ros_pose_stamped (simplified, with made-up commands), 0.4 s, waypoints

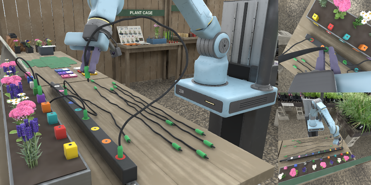R 705 234 230, 40 39 -83, 70 -71 0, 10. Base. Camera 886 800 352, -47 -83 -30, -87 49 0
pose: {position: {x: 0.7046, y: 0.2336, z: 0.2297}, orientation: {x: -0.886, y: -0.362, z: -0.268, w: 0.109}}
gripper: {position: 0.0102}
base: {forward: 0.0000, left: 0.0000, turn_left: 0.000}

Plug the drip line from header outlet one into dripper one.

pose: {position: {x: 0.7789, y: 0.2731, z: 0.1870}, orientation: {x: -0.887, y: -0.244, z: -0.378, w: 0.103}}
gripper: {position: 0.0004}
